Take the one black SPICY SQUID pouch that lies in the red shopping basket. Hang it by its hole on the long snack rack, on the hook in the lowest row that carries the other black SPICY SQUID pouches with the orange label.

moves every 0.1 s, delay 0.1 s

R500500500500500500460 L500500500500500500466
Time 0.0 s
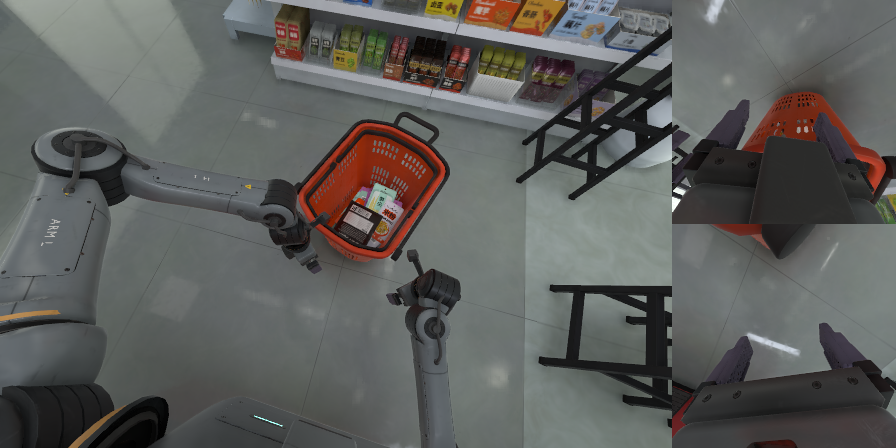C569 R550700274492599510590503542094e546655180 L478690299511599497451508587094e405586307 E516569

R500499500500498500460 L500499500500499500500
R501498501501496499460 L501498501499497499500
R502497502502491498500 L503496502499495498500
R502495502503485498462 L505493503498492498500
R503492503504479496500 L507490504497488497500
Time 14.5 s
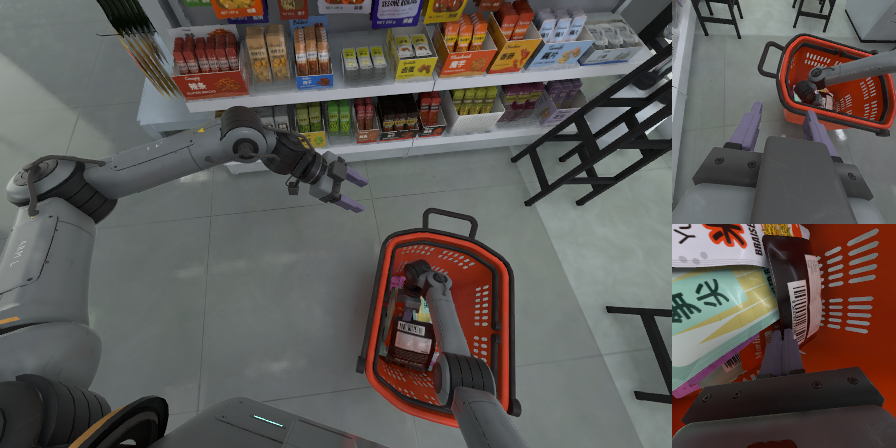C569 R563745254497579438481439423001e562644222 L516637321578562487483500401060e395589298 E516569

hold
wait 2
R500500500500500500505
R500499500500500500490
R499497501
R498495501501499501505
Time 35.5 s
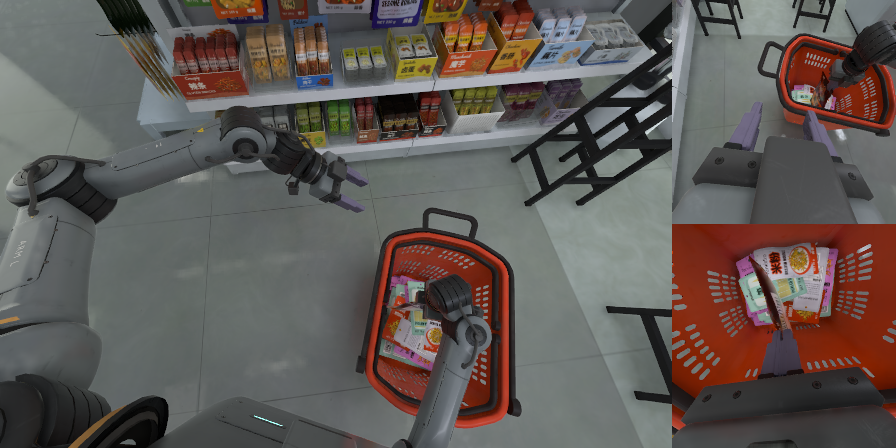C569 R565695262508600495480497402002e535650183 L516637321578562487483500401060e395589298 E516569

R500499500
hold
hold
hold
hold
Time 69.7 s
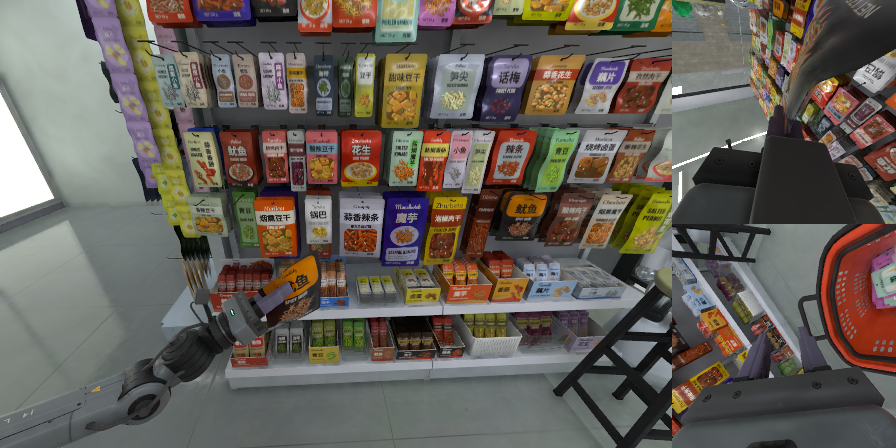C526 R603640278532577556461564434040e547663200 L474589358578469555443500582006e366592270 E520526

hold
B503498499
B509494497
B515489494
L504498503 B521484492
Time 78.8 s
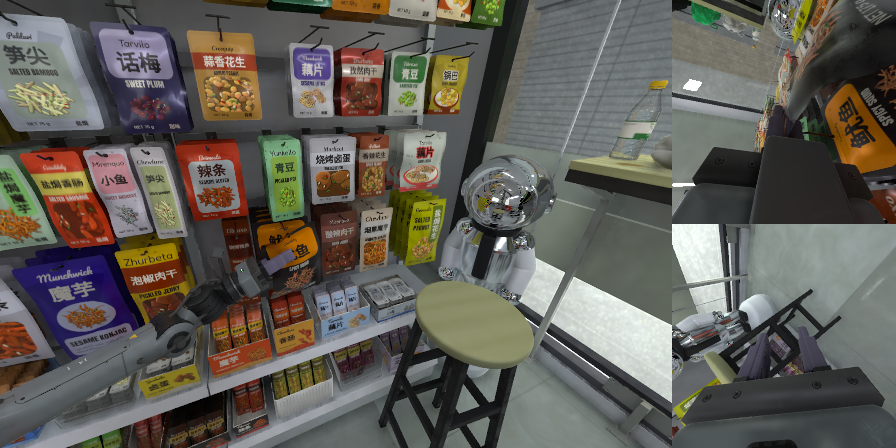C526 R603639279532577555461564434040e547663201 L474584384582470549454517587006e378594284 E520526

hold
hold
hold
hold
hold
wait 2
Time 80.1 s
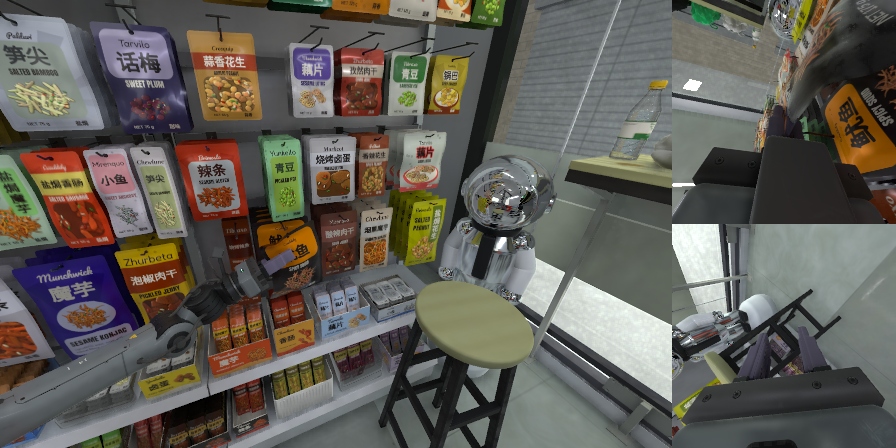C526 R603639279532577555461564434040e547663201 L474584384582470549454517587006e378594284 E520526

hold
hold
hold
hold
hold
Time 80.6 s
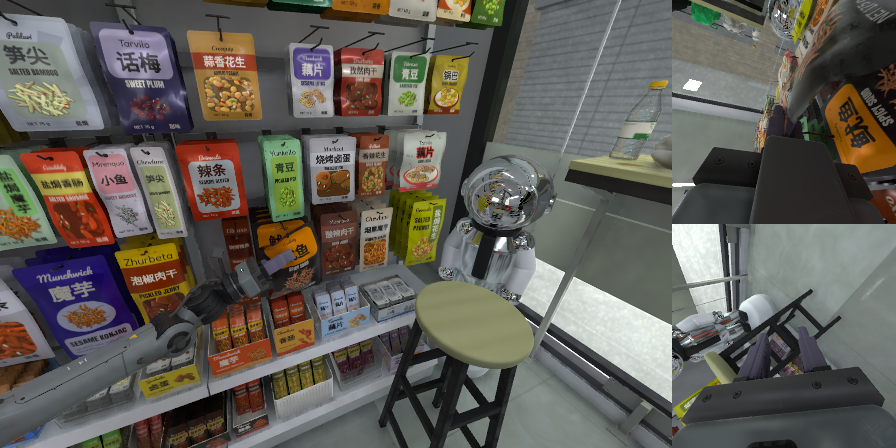C526 R603639279532577555461564434040e547663201 L474584384582470549454517587006e378594284 E520526

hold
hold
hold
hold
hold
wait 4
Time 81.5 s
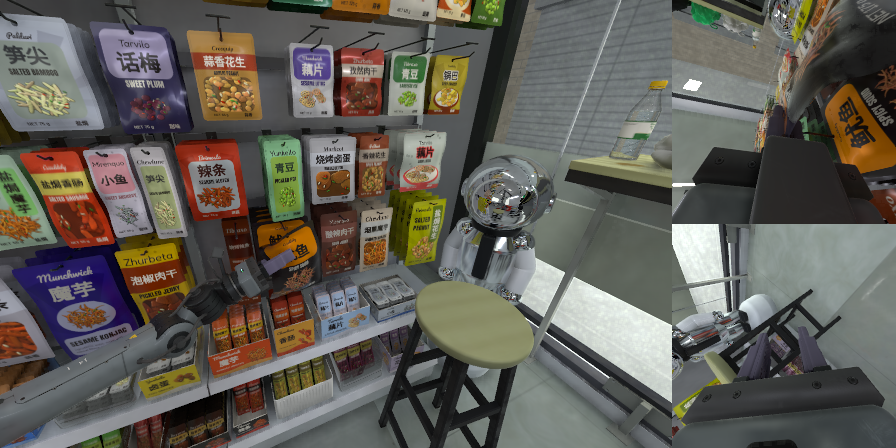C526 R603639279532577555461564434040e547663201 L474584384582470549454517587006e378594284 E520526

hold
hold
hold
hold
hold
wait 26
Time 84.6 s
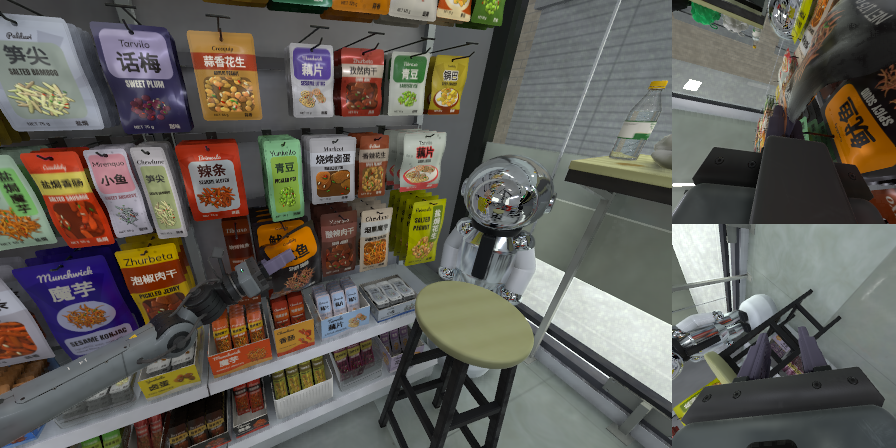C526 R603639279532577555461564434040e547663201 L474584384582470549454517587006e378594284 E520526

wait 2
L500499501499501499500
L499499502497502499500
L499499503495503498500
L499498503494504498500
L499499503494505498500
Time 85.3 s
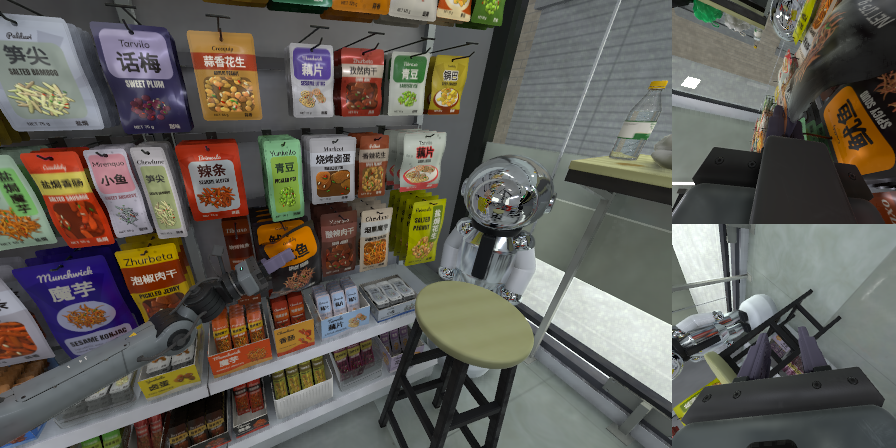C526 R603639279533577555461564434040e547663201 L473584385582471548457522587006e379594284 E520526

L499498504494505498500
L499498504494505498500
L498498504494505498500
L499499503494505498500
L499498503494504498500
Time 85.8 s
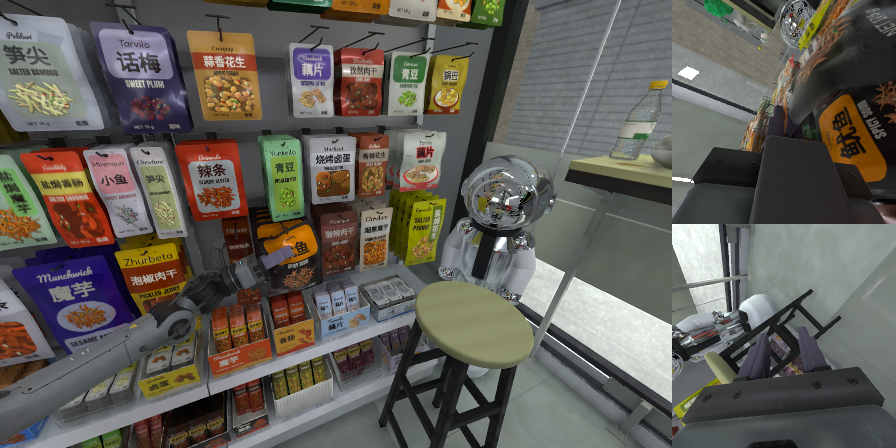C526 R603639279533577555461564434040e547663201 L473583387586473544466534588006e380594286 E520526

L499498503495503499500
L500499502497503499500
L500499501498502499500
hold
hold
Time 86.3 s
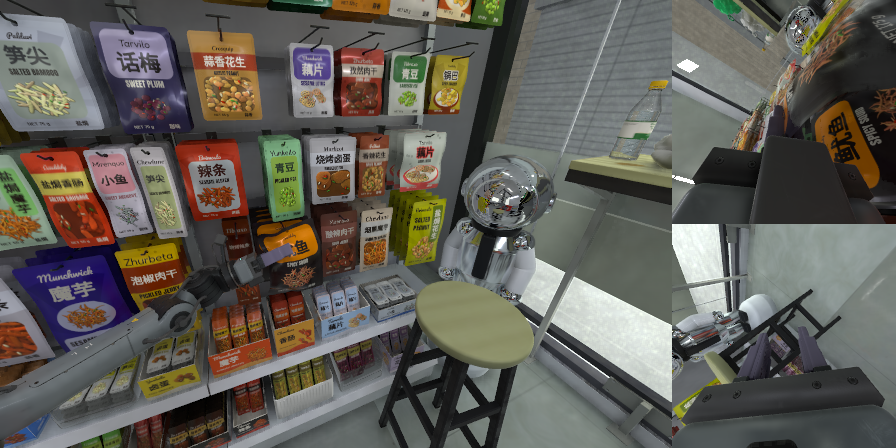C526 R603639279533577555461564434040e547663201 L472583388588475540473542587006e382594287 E520526

hold
hold
hold
hold
hold
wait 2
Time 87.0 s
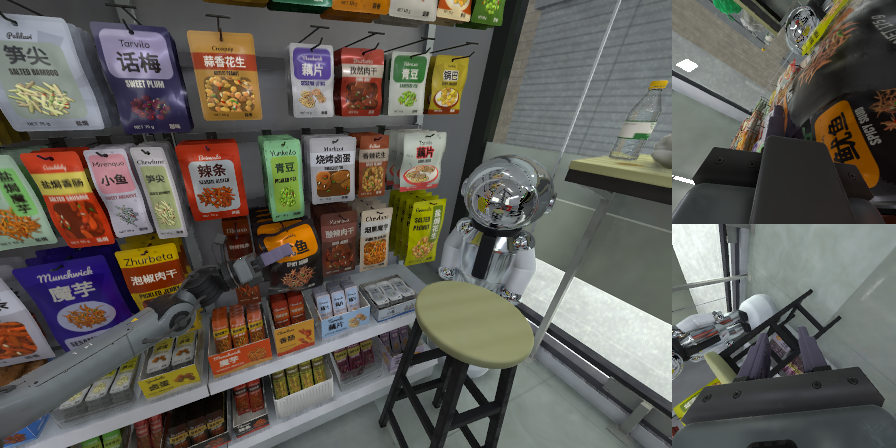C526 R603639279532577555461564434040e547663201 L472583388588475540472542586006e381594287 E520526

hold
hold
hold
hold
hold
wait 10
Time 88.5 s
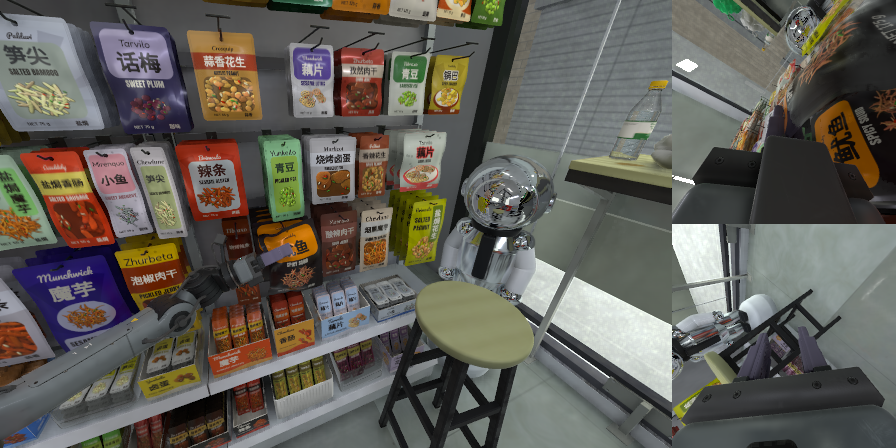C526 R603639279532577555461564434040e547663201 L472583388588475540472542586006e381594287 E520526

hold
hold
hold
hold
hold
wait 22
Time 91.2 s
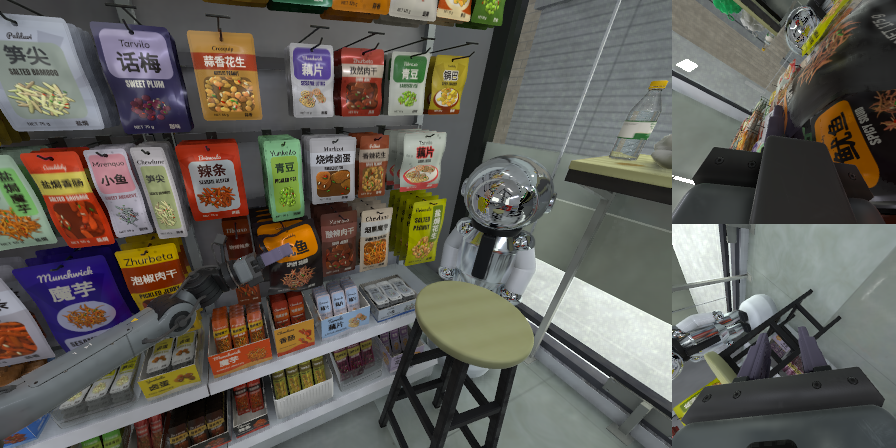C526 R603639279532577555461564434040e547663201 L472583388588475540472542586006e381594287 E520526

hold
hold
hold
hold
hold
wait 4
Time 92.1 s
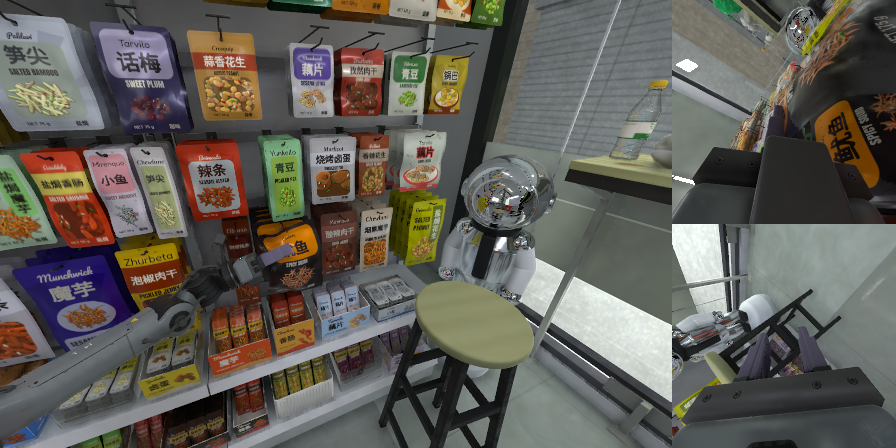C526 R603639279532577555461564434040e547663201 L472583388588475540472542586006e381594287 E520526

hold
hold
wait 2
L500499501
L499499503
L499499504
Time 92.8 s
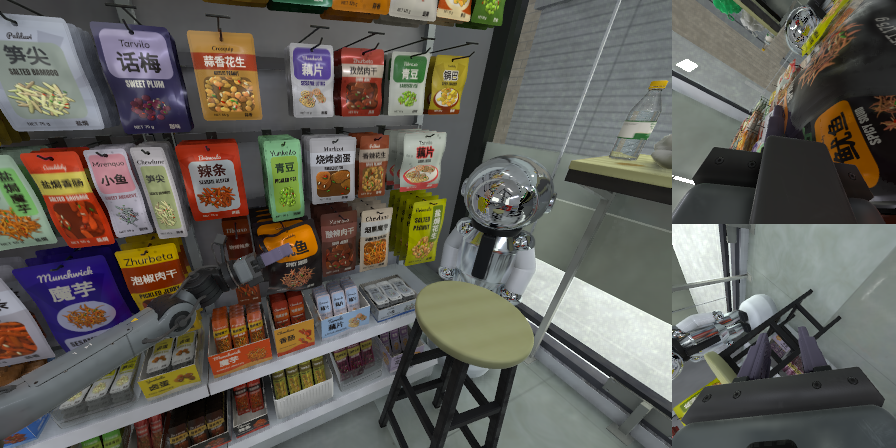C526 R603639279532577555461564434040e547663201 L472583388588475540472542586006e382594287 E520526

L499499504
L498499504
L498500504
L499501504
L499502504
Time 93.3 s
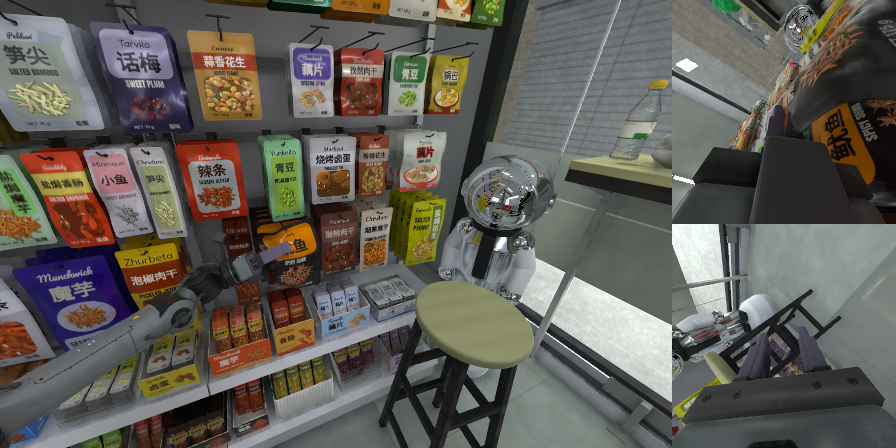C526 R603639279533577555461564434040e547663201 L471582390588475540473542587006e383594288 E520526

L499502504
L499501503
L498501503
L498502504
L499502504
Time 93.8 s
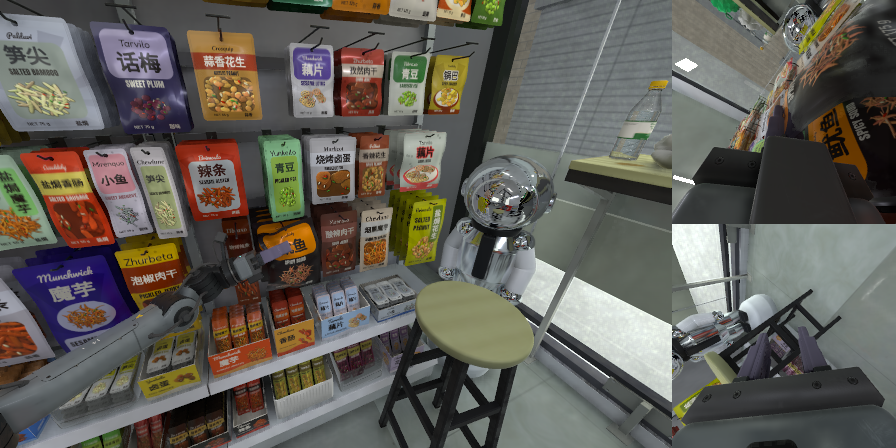C526 R603639279533577555461564434040e547663201 L471583392588475540473542587006e384595289 E520526

L499502503
L499501503
L499501504
L499500503
L499500502
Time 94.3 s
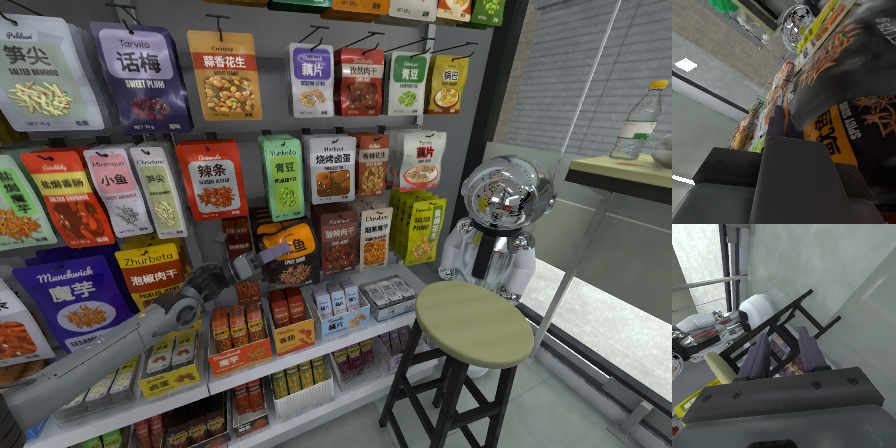C526 R603639279533577555461564434040e547663201 L470584394588475540473542586006e386595290 E520526

hold
hold
hold
hold
hold
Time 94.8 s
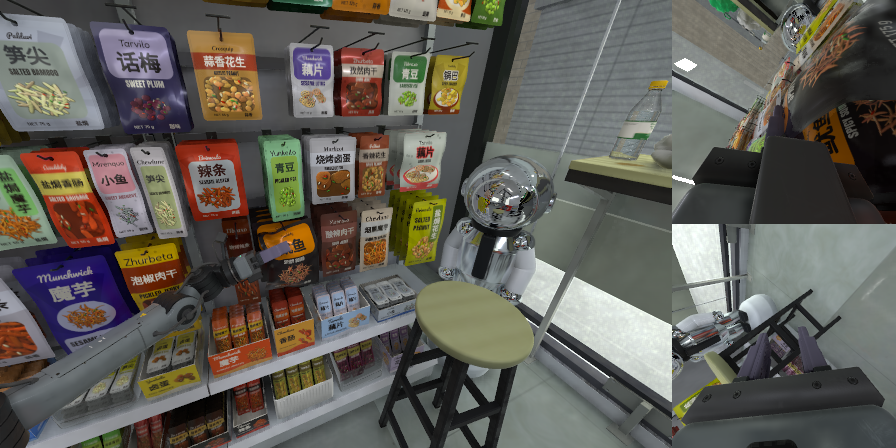C526 R603639279533577555461564434040e547663201 L470585394588475540473542587006e386595290 E520526

hold
hold
hold
hold
hold
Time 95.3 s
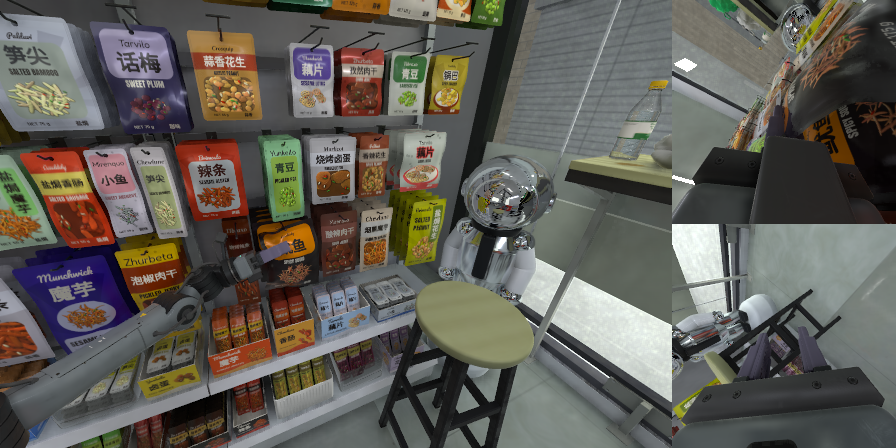C526 R603639279532577555461564434040e547663201 L470585394588475540472542586006e386595290 E520526

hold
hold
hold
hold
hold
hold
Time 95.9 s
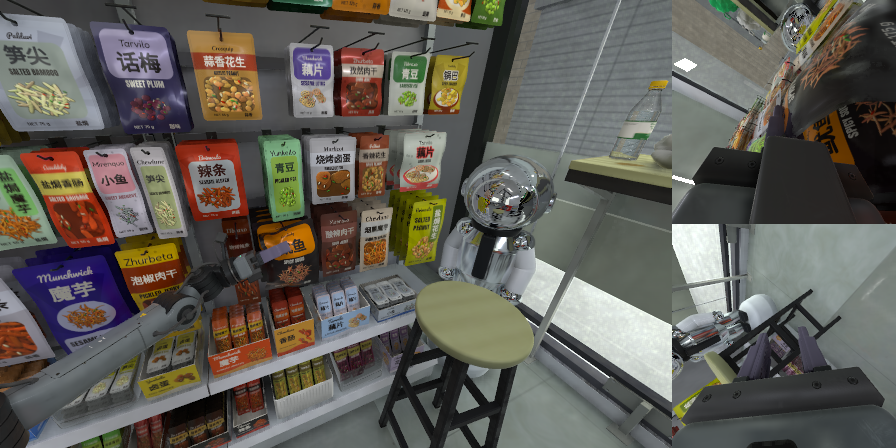C526 R603639279532577555461564434040e547663201 L470585394588475540472542586006e386595290 E520526

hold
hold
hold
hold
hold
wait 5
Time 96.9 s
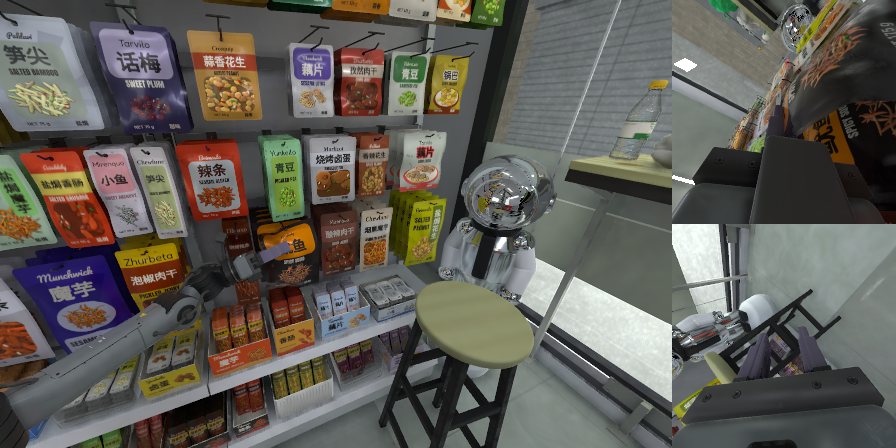C526 R603639279532577555461564434040e547663201 L470585394588475540472542586006e386595290 E520526

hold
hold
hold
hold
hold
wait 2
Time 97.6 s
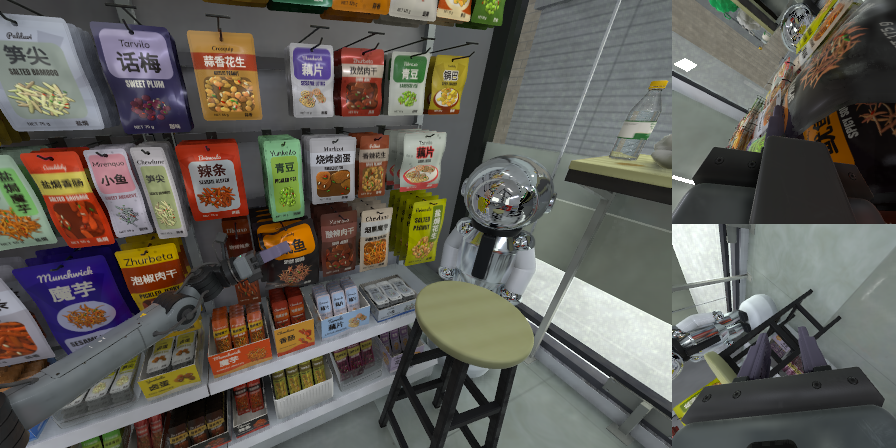C526 R603639279532577555461564434040e547663201 L470585394588475540472542586006e386595290 E520526

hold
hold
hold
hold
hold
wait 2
